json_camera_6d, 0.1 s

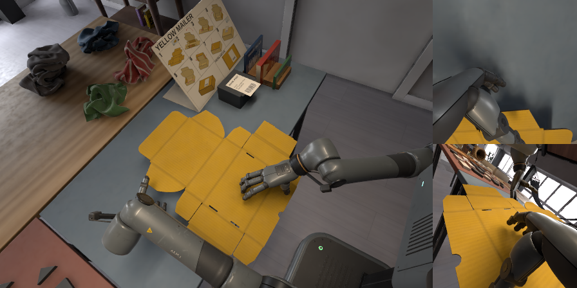R 157 159 824, -20 63 75, -97 -1 -25, 96, tips 17 -27 115, 31 119 115, 6 120 116, -19 120 113. L -203 151 788, 10 -66 75, -2 -75 -66, 96, tips 17 13 122, 29 -106 123, 6 -107 124, -18 -107 121. Base. Camera 794, -10 -55 -83
{"right": {"position": [0.157, 0.159, 0.824], "rotation": [0.146, 0.777, -0.612, -0.969, -0.014, -0.248], "gripper": 0.096, "thumb": [0.017, -0.027, 0.115], "index": [0.031, 0.119, 0.115], "middle": [0.006, 0.120, 0.116], "ring": [-0.019, 0.120, 0.113]}, "left": {"position": [-0.203, 0.151, 0.788], "rotation": [-0.995, -0.048, 0.087, -0.022, -0.751, -0.659], "gripper": 0.096, "thumb": [0.017, 0.013, 0.122], "index": [0.029, -0.106, 0.123], "middle": [0.006, -0.107, 0.124], "ring": [-0.018, -0.107, 0.121]}, "base": [0.000, 0.000, 0.000]}

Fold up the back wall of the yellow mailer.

{"right": {"position": [0.156, 0.159, 0.825], "rotation": [0.145, 0.776, -0.613, -0.969, -0.016, -0.248], "gripper": 0.096, "thumb": [0.017, -0.026, 0.116], "index": [0.030, 0.119, 0.115], "middle": [0.006, 0.120, 0.116], "ring": [-0.020, 0.120, 0.113]}, "left": {"position": [-0.196, 0.131, 0.801], "rotation": [-0.995, -0.047, 0.087, -0.021, -0.753, -0.658], "gripper": 0.096, "thumb": [0.017, 0.013, 0.122], "index": [0.029, -0.105, 0.123], "middle": [0.006, -0.107, 0.124], "ring": [-0.018, -0.108, 0.121]}, "base": [0.000, 0.000, 0.000]}
